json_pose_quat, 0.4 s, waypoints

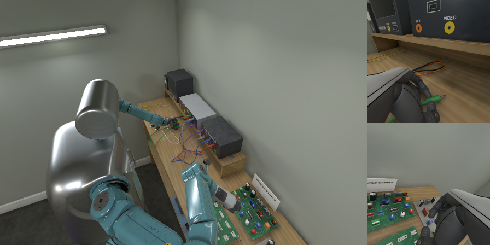R 436 -300 1023, 17 12 -98, 58 -82 0, 11, tips 17 28 106, 18 66 108, 7 43 74. L 524 445 817, 51 -30 -80, -51 -86 0, 1, tips 19 -34 106, 19 -55 109, 7 -44 63. Base. Camera 165 -598 1743, 28 73 -62, 92 -39 -4
{"right": {"position": [0.436, -0.300, 1.023], "rotation": [0.032, -0.948, -0.300, -0.101], "gripper": 0.011, "thumb": [0.017, 0.028, 0.106], "index": [0.018, 0.066, 0.108], "middle": [0.007, 0.043, 0.074]}, "left": {"position": [0.524, 0.445, 0.817], "rotation": [0.083, 0.917, -0.249, 0.302], "gripper": 0.001, "thumb": [0.019, -0.034, 0.106], "index": [0.019, -0.055, 0.109], "middle": [0.007, -0.044, 0.063]}, "base": [0.000, 0.000, 0.000]}

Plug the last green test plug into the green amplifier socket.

{"right": {"position": [0.436, -0.300, 1.022], "gripper": 0.012, "middle": [0.007, 0.043, 0.073]}, "left": {"position": [0.510, 0.474, 0.814], "rotation": [0.044, 0.948, -0.279, 0.145], "gripper": 0.000, "thumb": [0.019, -0.038, 0.104], "index": [0.020, -0.049, 0.105], "middle": [0.007, -0.045, 0.063]}}
